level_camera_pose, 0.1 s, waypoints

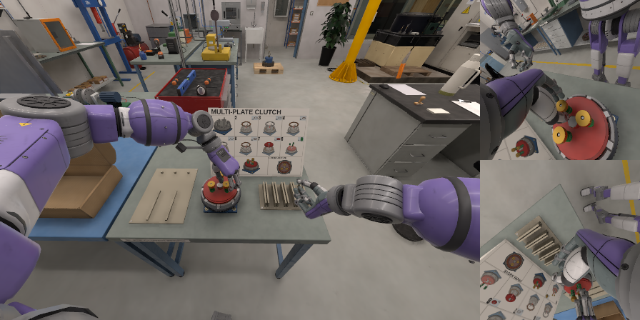R 186 417 292, -38 33 87, -3 93 -36, 14, tips 14 23 124, 24 50 125, 7 52 125, -10 43 56. L -49 456 343, 0 100 0, -80 0 60, 32, tips 15 -23 125, 23 -70 125, 7 -70 125, -10 -40 65. Base. Head 14 45. Camera 1438, 0 70 71, 100 0 0
R546604323462533587497593464014t500500500i500500500m500500500r500500500 L488614336500600500420500560032t500500500i500500500m500500500r500500500 B500500500 E500500

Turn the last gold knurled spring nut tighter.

R546604323462533586498593464014i500500501r500499501 L488613336500600500416500554032r500500501 E500497
